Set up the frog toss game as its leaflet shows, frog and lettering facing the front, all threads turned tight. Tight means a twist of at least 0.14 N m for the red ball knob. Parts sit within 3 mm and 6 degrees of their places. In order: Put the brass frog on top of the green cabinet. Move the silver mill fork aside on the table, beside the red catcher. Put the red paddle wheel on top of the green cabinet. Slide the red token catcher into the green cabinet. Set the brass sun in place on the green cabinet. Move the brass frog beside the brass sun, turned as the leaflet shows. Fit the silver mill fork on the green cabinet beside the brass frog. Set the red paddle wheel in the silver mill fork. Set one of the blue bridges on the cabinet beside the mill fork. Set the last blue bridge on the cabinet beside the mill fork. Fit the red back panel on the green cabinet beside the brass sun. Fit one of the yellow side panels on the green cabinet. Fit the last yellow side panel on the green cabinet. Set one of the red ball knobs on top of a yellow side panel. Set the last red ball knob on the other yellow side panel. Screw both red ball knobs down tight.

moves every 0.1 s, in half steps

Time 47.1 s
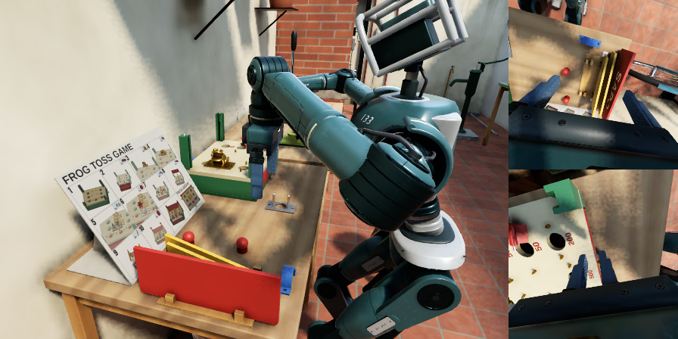C524 R523604564501600499596499473021e595546585 L509573399500600499472500404110e542542335

R461452612
R460472614
R462492611
R466510597
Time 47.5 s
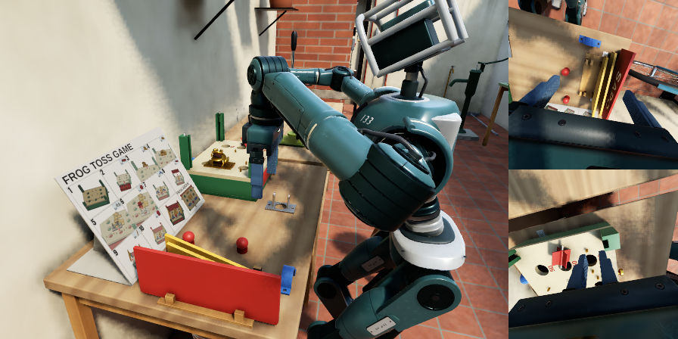C524 R516597587501600499596498473021e590545583 L509573399500600499472500404110e541542335

R471518578
R478520555
R485516536
R491510518
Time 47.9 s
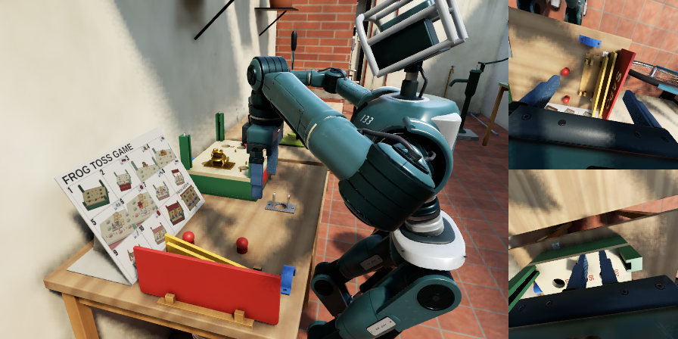C524 R511601600501600499596498473021e583547581 L509573399500600499472500404110e541542335

hold
hold
hold
B500499503
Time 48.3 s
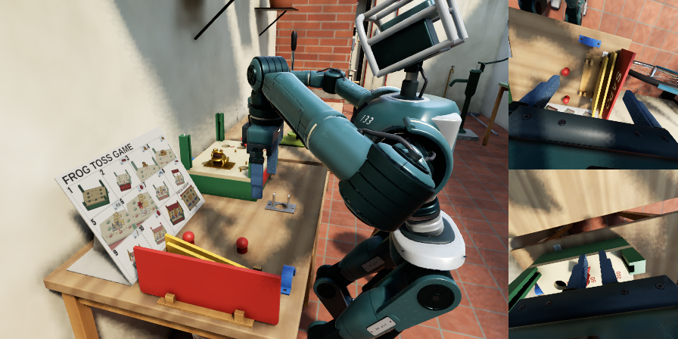C524 R511601601501600500596499473021e583547581 L509573399500600499472500404110e541542335

B499496513
B499490528
B499485544
B500481556
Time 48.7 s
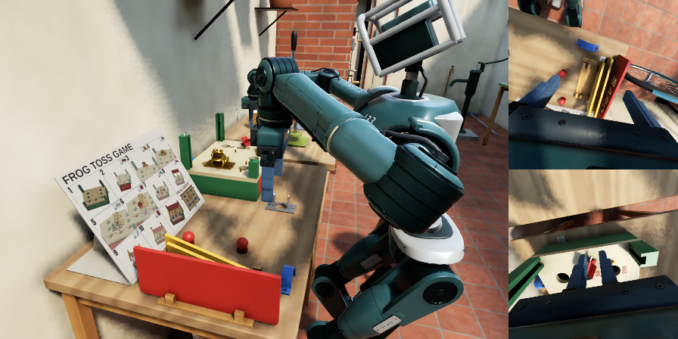C524 R502601597501600500598499480021e575547582 L514573395500600499479500402110e551542334

B500477565
B500475571
B500474575
R502500501 B500474575
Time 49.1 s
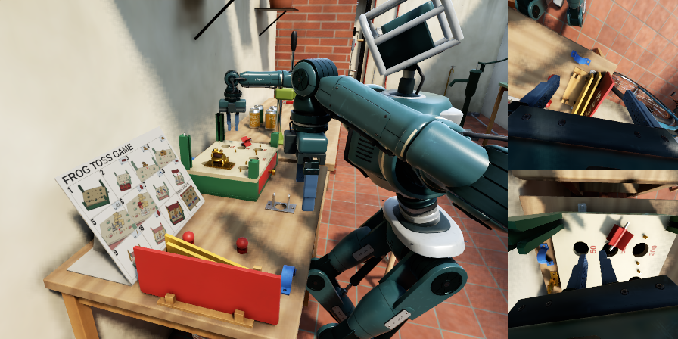C524 R477601583501600500600499500021e552547583 L530573388500600500499500400110e578542335

B500475572
B500477566
B500481556
B500485544
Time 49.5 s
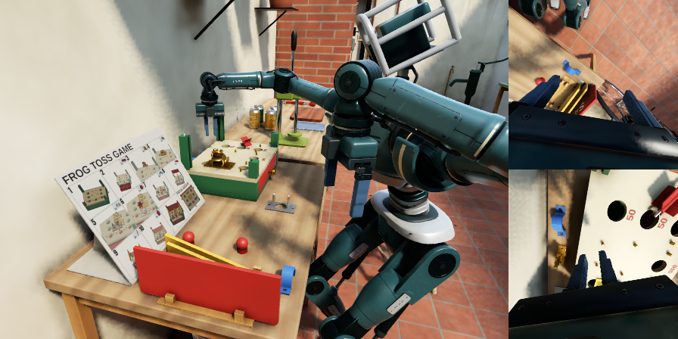C524 R457601565501600500598499519021e530547579 L546573383500600500518500402110e604542341

B500490530
B500495515
hold
hold
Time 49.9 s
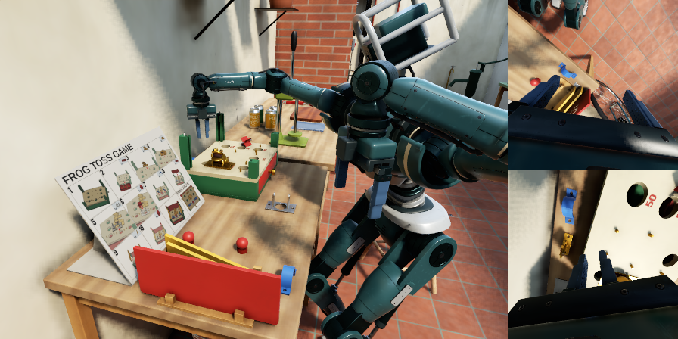C524 R451601558501600501597499525021e523547577 L550573382501600500524500403110e611542344

hold
hold
R490506496496512500523
R479514492489526498500
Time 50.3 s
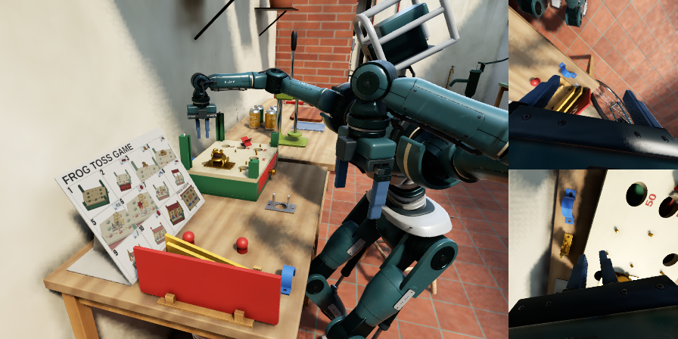C524 R451601558501600500597499524022e523547577 L550573382501600500524500403110e611542344

R463526484480544497500
R452534480475556499500
R443542479474566500500
R440546479472568504500
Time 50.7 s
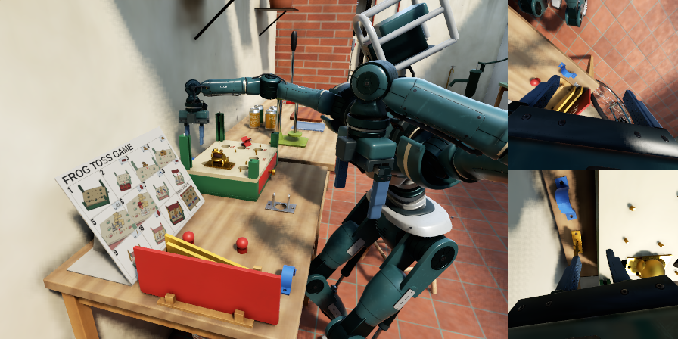C524 R441608555498599484599499483044e517552570 L550573382501600500524500403110e611542344

R445546483475560506500
R455544486480548509500
R467538489486534508500
R480530495491522506500
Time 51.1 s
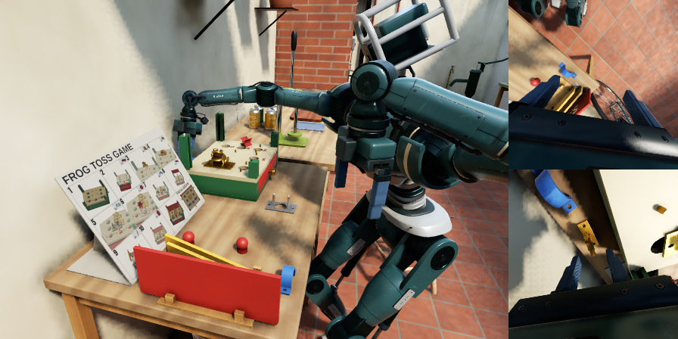C524 R432617552485595472587499450044e515559567 L550573382501600500524500403110e611542344

R489518498496512502500
hold
hold
hold
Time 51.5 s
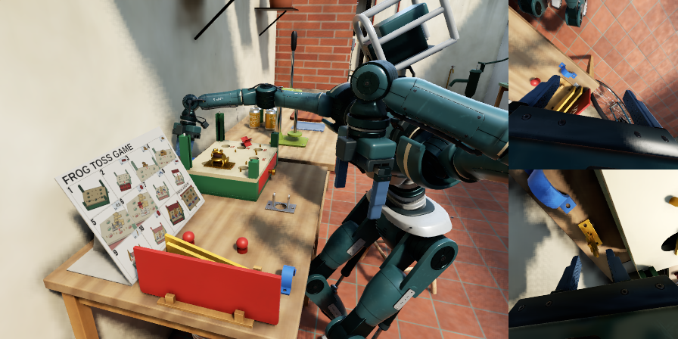C524 R431620552483594472584499445044e515560567 L550573382501600500524500403110e611542344

R497522493
R493544489501500503500
R492558483
R491556485501500503500
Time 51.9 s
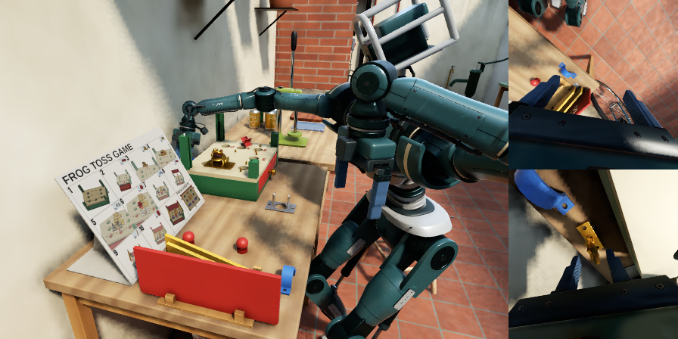C524 R430627550482594472584500445044e514564566 L550573382501600500524500403110e611542344

R493548489
R495534492
R498516496
hold
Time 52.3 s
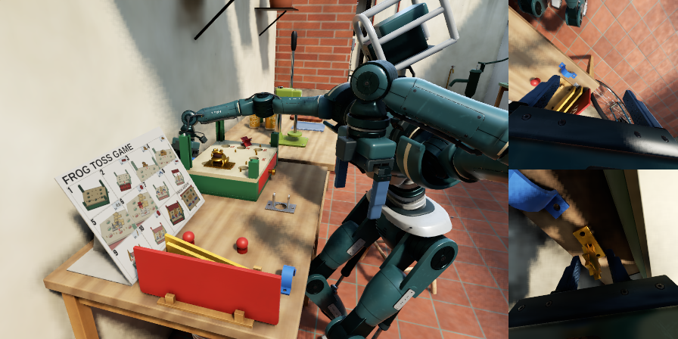C524 R429634548481594472584500446044e513568562 L550573382501600500524500403110e611542344

R499500502
R499500502500500500460
R500500500500500500460
R500500500500500500460
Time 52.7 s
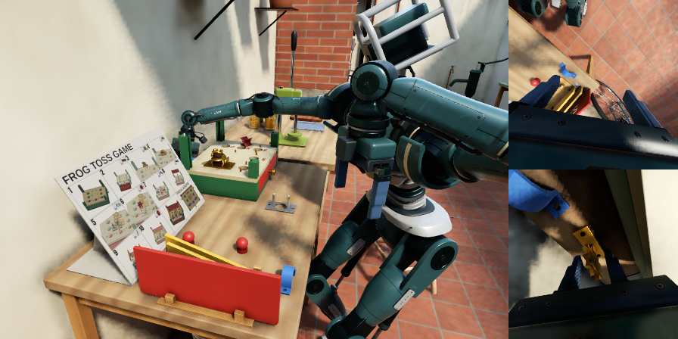C524 R428635548481594472584501446034e512568562 L550573382501600500524500403110e611542344

R500500500500500500466
R500500500
hold
hold
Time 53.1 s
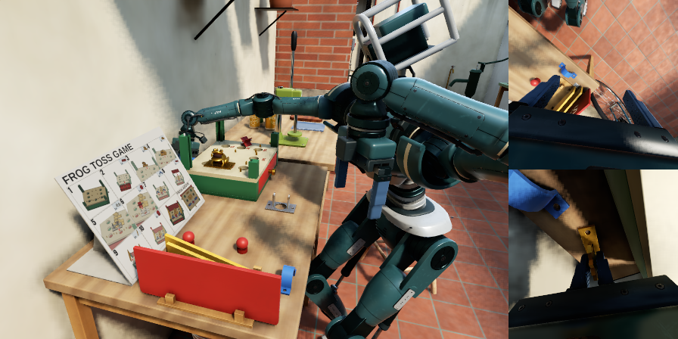C524 R429635548481594472584500446013e512568562 L550573382501600500524500403110e611542344

hold
R503480502
R508456502500498500500
R517424506502494501500
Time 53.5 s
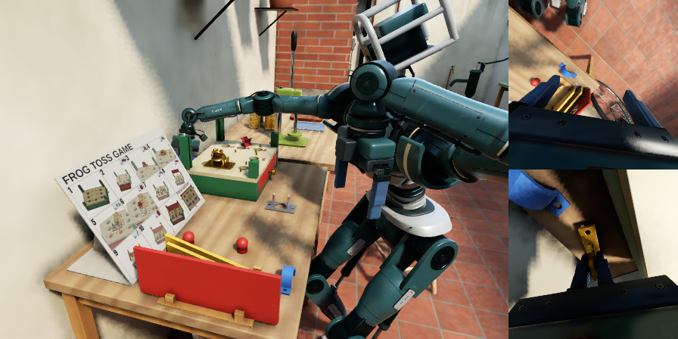C524 R429631548481594472584501446013e513565565 L550573382501600500524500403110e611542344

R532404508502492501500
R547394515500488500500
R563400520498484499500
R585428526498480499500e568464577
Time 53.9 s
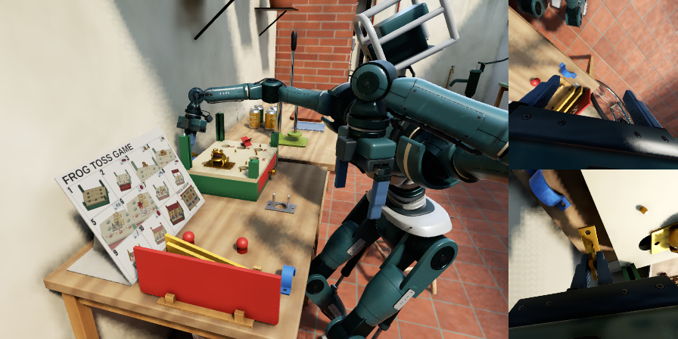C524 R438610551483594471588501453013e522555577 L550573382501600500524500403110e611542344

R600460531500476500500
R599482530500476500500
R581490524501478498500
R558494517501484498500
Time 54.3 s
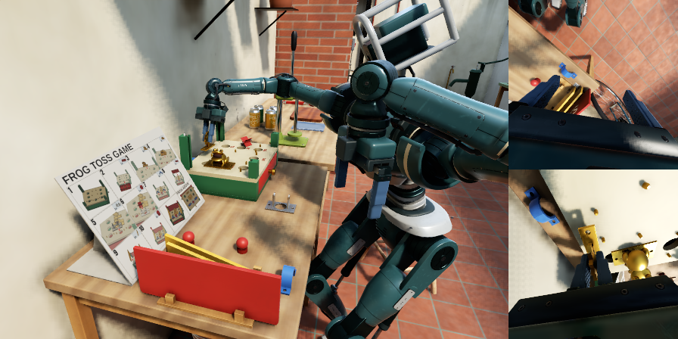C524 R457605556488594469595502467013e537554592 L550573382501600500524500403110e611542344

R538498511500490500500
R522500506498494499500
hold
hold
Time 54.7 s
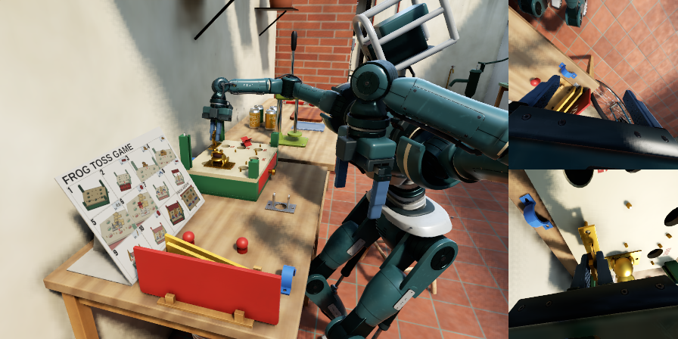C524 R462604558490594468596501472013e541555595 L550573382501600500524500403110e611542344

hold
R498510499500500496500
R497522498498500492500
R497524498500500493500
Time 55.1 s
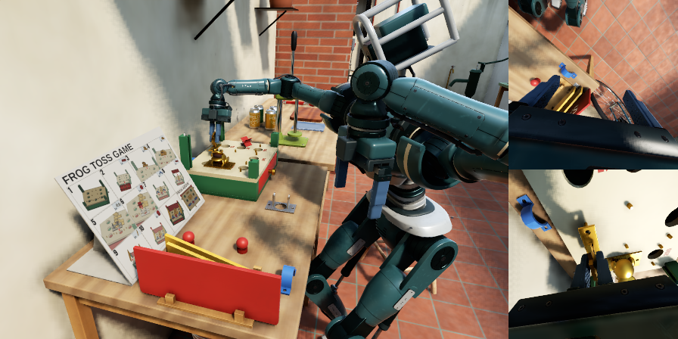C524 R462606558493594467596498472013e539555593 L550573382501600500524500403110e611542344

R497520501499500497500
R500516500
R500516500
R503518499
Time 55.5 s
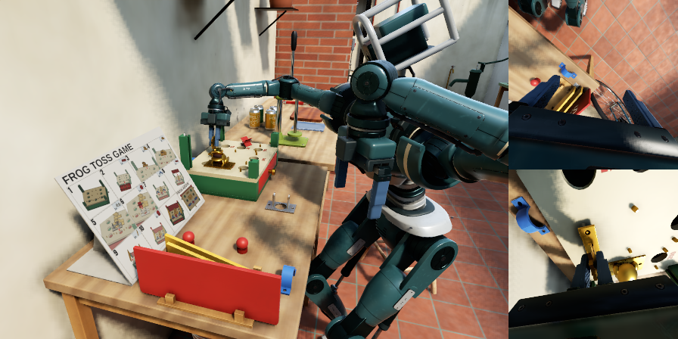C524 R462610558494594467596497473013e538556593 L550573382501600500524500403110e611542344

R503516499
R503510499
hold
hold
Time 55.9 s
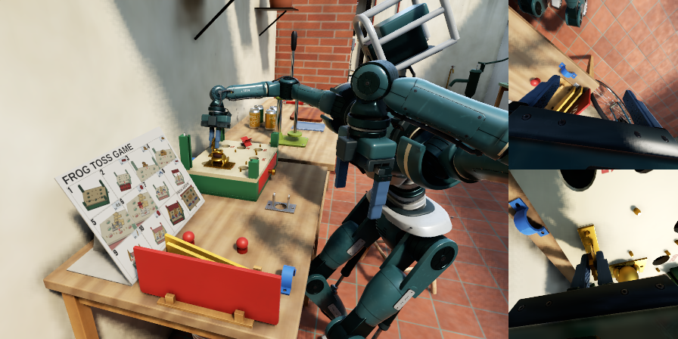C524 R462612558493594467596497472013e539556593 L550573382501600500524500403110e611542344

R501502498501500498510
R503500499500500500516
R500498500500500500500
hold
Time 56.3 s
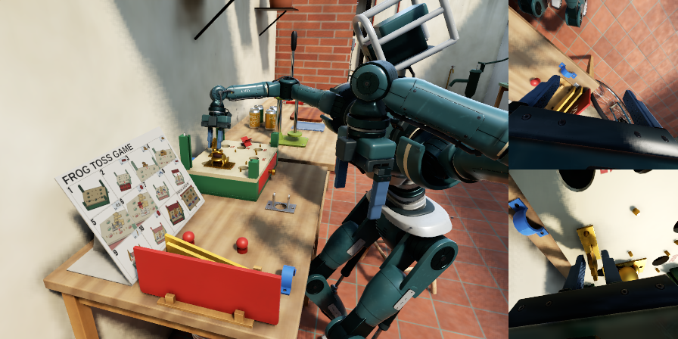C524 R462612558493594467596497472029e539556593 L550573382501600500524500403110e611542344

hold
R500496500500500500540
R500480500500500500540
R501458498500500500535
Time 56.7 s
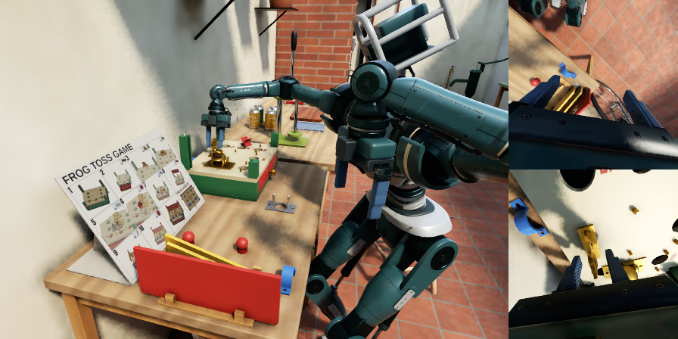C524 R462610558493594467596497472046e539556593 L550573382501600500524500403110e611542344

R503430495503500499500
R505414484506500499500
R512430446515500498500
R520460411526500495500e464462466
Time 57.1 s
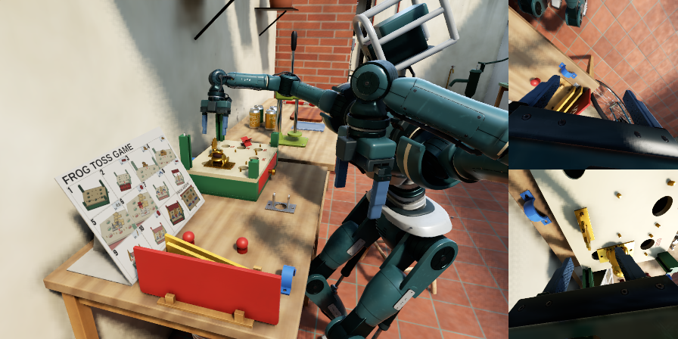C524 R463596553494596472596497472072e537552592 L550573382501600500524499403110e611542344

R523488394532500494500e456458454
R525504398532500494500
R521514412528500493500
R517518431522500495500
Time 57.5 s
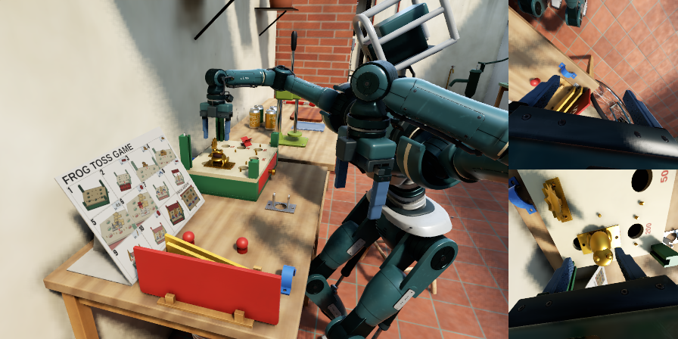C524 R467595532499600494596499472072e527544581 L550573382501600500524500403110e611542344

R512522453514500497500
R508520472508500498500
R503512488
hold
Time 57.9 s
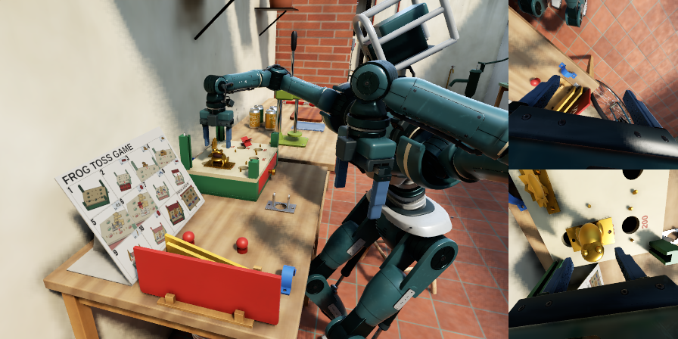C524 R469598524501600501596500472072e523543576 L550573382501600500524500403110e611542344

hold
R499500502
R499504502
R500520500
R499536497498498499500
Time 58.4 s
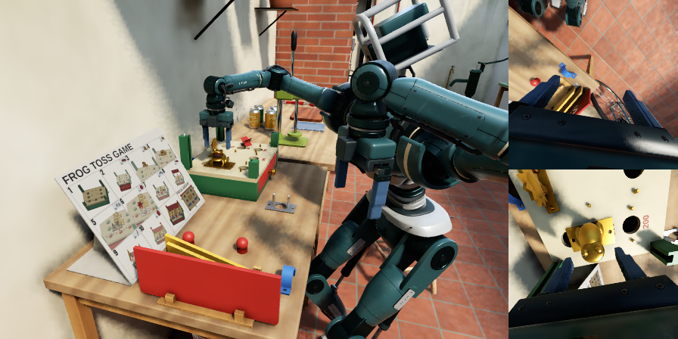C524 R469600524501600501596500472072e523544576 L550573382501600500524500403110e611542344

R498548499
R497550498
R498542499499500502500
R498528499
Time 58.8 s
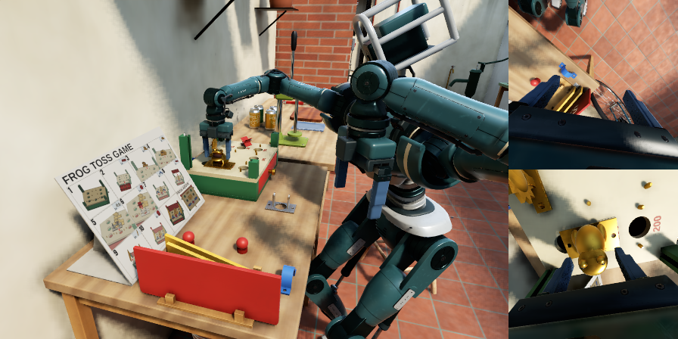C524 R469610524501600500596499473072e522548576 L550573382501600500524500403110e611542344

R500512500
hold
hold
R500500500498500499460
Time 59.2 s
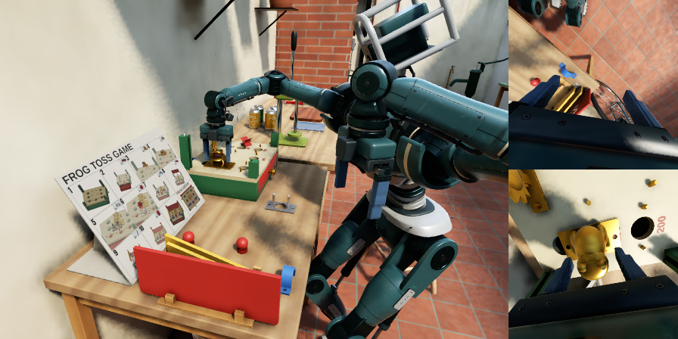C524 R469611524500600500596500473072e522548576 L550573382501600500524500403110e611542344

R500500500498500499460
R500500500500500500460
R500500500500500500460
R500500500500498500460
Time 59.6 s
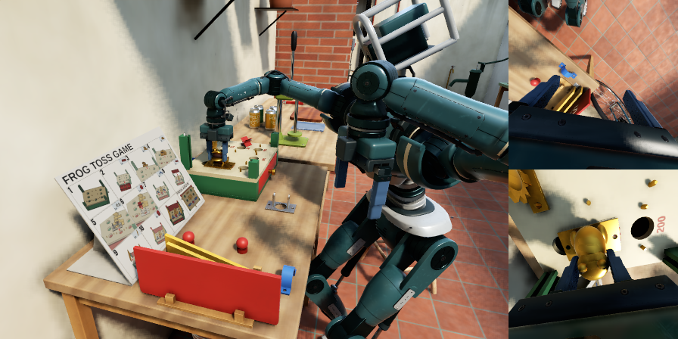C524 R469611524501600500596499473046e522548576 L550573382501600500524500403110e611542344

R500500500500500500490
R500500500500500500490
R500500500500500500490
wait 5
R502482504500492500500
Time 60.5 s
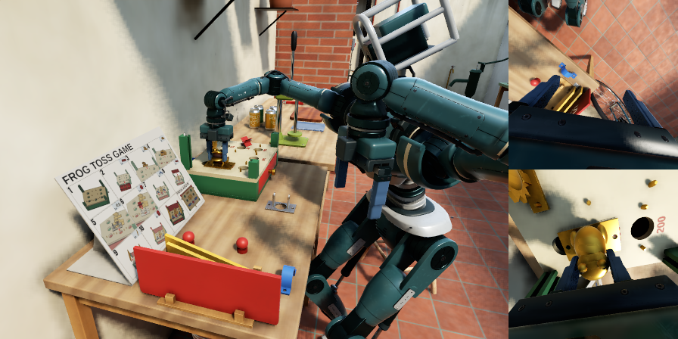C524 R469611524501600500596499473046e522548576 L550573382501600500524500403110e611542344

R507464511500484500500
R512458522499466502500e521482520
R520464533500448500500e525490527
R523476542500434500500e530502535
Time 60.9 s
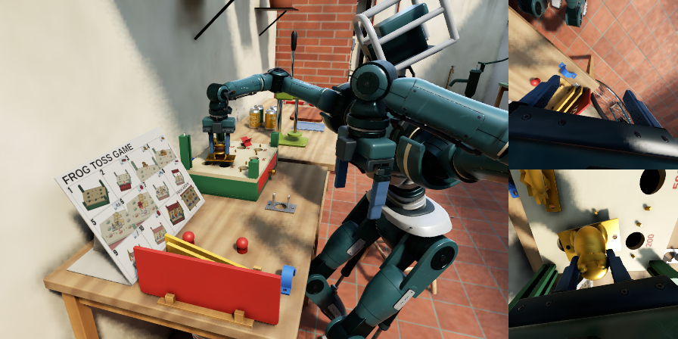C524 R471605528500600499600499496046e526546580 L550573382501600500524500403110e611542344

R524488545502428501500e530510535
R524494545502426501500e531510533
R525494544502428501500
R527494545500428500500
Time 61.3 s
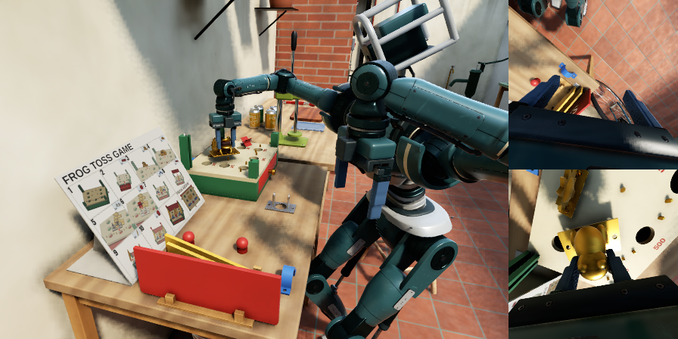C524 R476603538500600499589500547046e533549587 L550573382501600500524500403110e611542344

R526494546500426500500
R522496544502428501500
R521498541502432501500
R521500534502442501500
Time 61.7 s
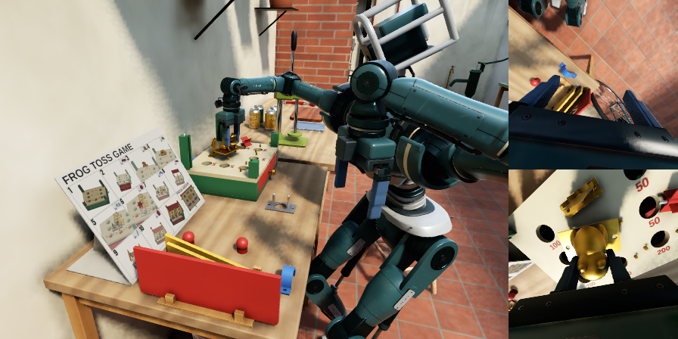C524 R481603547501600499554500584046e540552594 L550573382501600500524500403110e611542344

R517500529502452501500
R511500521502466501500
R508500514500476500500
hold
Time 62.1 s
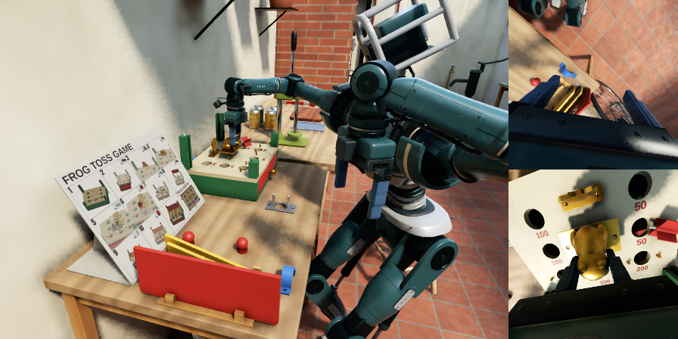C524 R484604552501600500530500596046e544555596 L550573382501600500524500403110e611542344

R501498503500496500500
R500496500
hold
hold
hold
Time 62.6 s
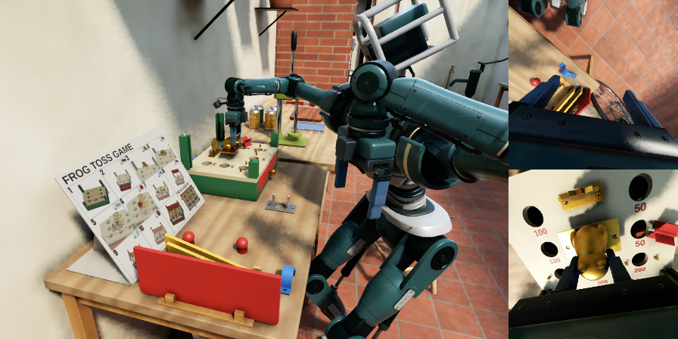C524 R484604552501600500528500596046e544555597 L550573382501600500524500403110e611542344

R503510499
R503520499
R503524499
R502518501
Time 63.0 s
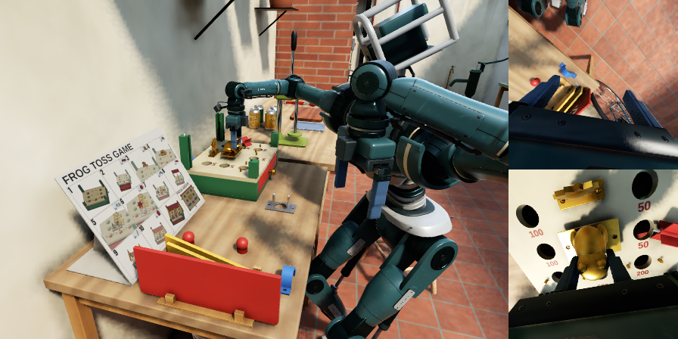C524 R485608552501600500528500596046e544556597 L550573382501600500524500403110e611542344

R500514500
R500514500
R500514500
R500512500
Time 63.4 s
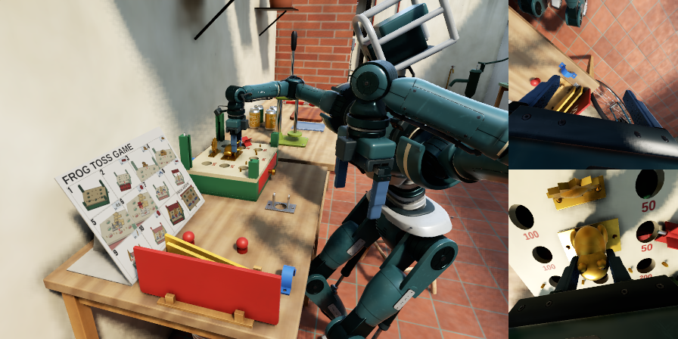C524 R485611552501600500528500596046e545556597 L550573382501600500524500403110e611542344

R500506500
hold
hold
R500504500500500500511
R500500500500500500523
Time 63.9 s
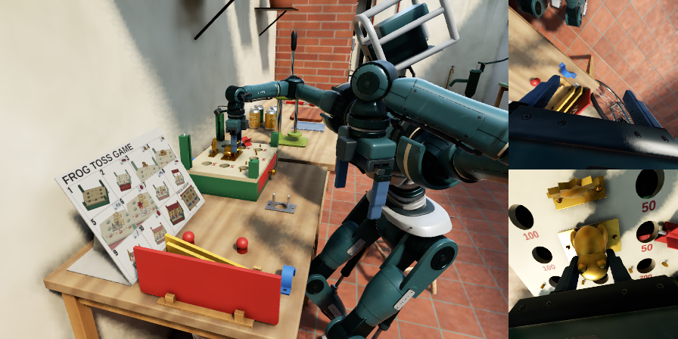C524 R485612552501600500528499596051e544556597 L550573382501600500524500403110e611542344

hold
hold
hold
R500496500e503494502
